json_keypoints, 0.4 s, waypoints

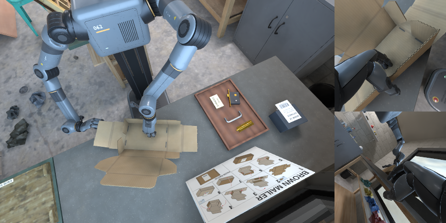R 356 -284 765, 41 73 -54, -1 60 80, 35, tips 16 21 124, 26 73 125, 6 72 124, -15 73 121. L 460 1 831, -33 18 -93, -81 45 38, 67, tips 15 0 124, 27 -81 125, 6 -86 124, -16 -87 121. Base. Camera 770 67 1690, -38 5 -92, 30 95 -7
{"right": {"points": [307.3, -372.1, 830.1, 356.4, -300.4, 743.0, 355.8, -267.7, 786.7], "thumb": [16.3, 21.5, 123.9], "index": [25.9, 72.8, 125.0], "middle": [5.6, 72.5, 124.3], "ring": [-14.9, 72.7, 121.0]}, "left": {"points": [499.9, -20.5, 942.3, 424.9, 20.8, 847.6, 495.2, -18.6, 814.7], "thumb": [15.0, 0.0, 124.3], "index": [26.7, -81.5, 124.5], "middle": [5.6, -85.7, 123.6], "ring": [-16.2, -86.9, 121.0]}, "base": [0.0, 0.0, 0.000]}

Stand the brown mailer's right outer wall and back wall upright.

{"right": {"points": [308.7, -358.0, 855.3, 357.4, -290.8, 761.8, 356.9, -249.2, 817.3], "thumb": [16.3, 13.5, 123.9], "index": [26.9, 79.8, 125.0], "middle": [5.6, 80.3, 124.8], "ring": [-15.9, 82.5, 121.0]}, "left": {"points": [500.0, -19.4, 931.5, 421.0, 24.9, 839.8, 496.5, -16.7, 802.8], "thumb": [17.0, -0.5, 123.8], "index": [27.7, -91.8, 124.6], "middle": [5.6, -92.7, 124.6], "ring": [-16.7, -91.5, 121.0]}}
